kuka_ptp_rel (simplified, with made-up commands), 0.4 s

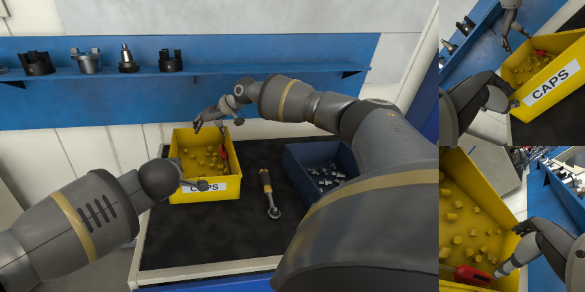R joints 88 80 -61 76 101 -45 -50, 692 -555 919, 24 -23 -94, 84 53 9, 81, tips 12 -8 104, 18 87 105, 3 88 105, -10 87 102, -23 86 87. L joints 105 -15 -95 73 -149 51 -117, 622 -340 881, 22 -22 -95, -67 67 -31, 0, tips 13 -33 104, 20 -44 106, 7 -44 105, -9 -36 47, -18 -35 42. Torso joints 149. Camera 268 -71 1262, 53 -67 -53, -78 -62 0

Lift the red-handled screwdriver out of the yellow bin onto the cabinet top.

R: PTP_REL {A1 -9.34, A2 3.07, A3 -3.25, A4 5.50, A5 3.38, A6 12.93, A7 -1.06}
L: PTP_REL {A1 0.01, A2 -0.05, A3 0.00, A4 0.01, A5 -0.01, A6 0.04, A7 0.01}
